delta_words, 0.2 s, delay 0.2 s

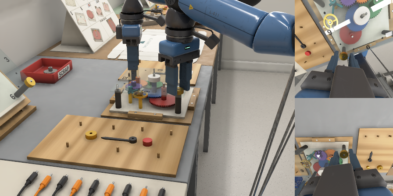R -47 356 1058, 0 100 0, 5 0 100, 34. L 72 355 866, -1 100 0, 74 1 67, 35. Base. Camera 440, -1 40 91, 100 1 0

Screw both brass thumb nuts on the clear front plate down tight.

R down 1 ccw 51 L down 1 ccw 51 B500500500
